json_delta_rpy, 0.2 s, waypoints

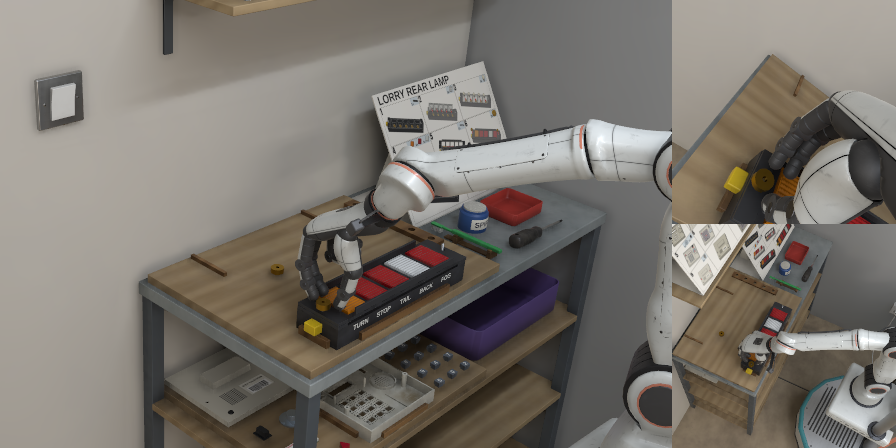R 590 206 95, 0 0 -100, 100 7 0, 29, tips 21 41 176, 34 92 178, 9 91 178, -14 57 94, -30 56 84. Camera -462 1258 969, 63 -63 -45, -68 -73 7

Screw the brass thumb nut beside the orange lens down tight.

{"arm": {"position": {"x": 4.8, "y": 15.8, "z": 0.3}, "rotation": {"roll": 0.3, "pitch": 0.0, "yaw": 0.2}, "grip": 0.22, "thumb": {"thumb_x": -0.4, "thumb_y": -0.2, "thumb_z": 0.0}, "index": {"index_x": 0.0, "index_y": 0.1, "index_z": 0.0}, "middle": {"middle_x": -0.1, "middle_y": 0.9, "middle_z": 0.3}, "ring": {"ring_x": -0.1, "ring_y": -0.1, "ring_z": -0.7}, "little": {"little_x": 0.8, "little_y": -1.0, "little_z": 0.7}}}
